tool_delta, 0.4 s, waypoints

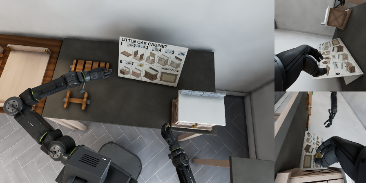R 189 1097 167, 20 46 87, -81 -42 40, 15, tips 13 24 104, 20 51 105, 5 52 105, -9 36 47, -18 35 43. L -176 966 455, 35 71 61, -93 35 12, 28, tips 13 -19 104, 20 -59 105, 5 -60 106, -8 -34 55, -18 -33 50. Base. Camera 2087, 1 94 33, 100 -1 0

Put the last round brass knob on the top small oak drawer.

R420409471475469486486t500512497i499494498m500494497r500499500l501499501 L500500500t500501500m500499500r500499500l501500499 B500500500
